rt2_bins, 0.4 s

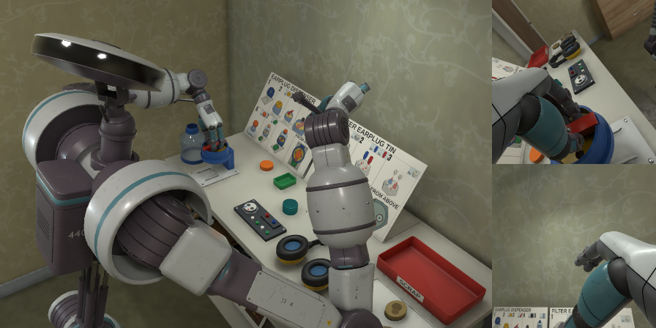R 641 -71 560, 39 74 -55, 89 -15 43, 119, tips 21 -14 152, 30 130 154, 6 130 155. L 619 499 139, 2 -11 -99, 1 99 -11, 16, tips 21 -40 153, 34 -76 155, 9 -77 154. Camera -253 -874 1193, 49 65 -58, 80 -60 0

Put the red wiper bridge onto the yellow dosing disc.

0 128 128 128 128 128 128 0 128 128 128 128 128 128 128 128 128 128 128 125 143 133 130 253 128 128 128 128 128 128 128 129 127
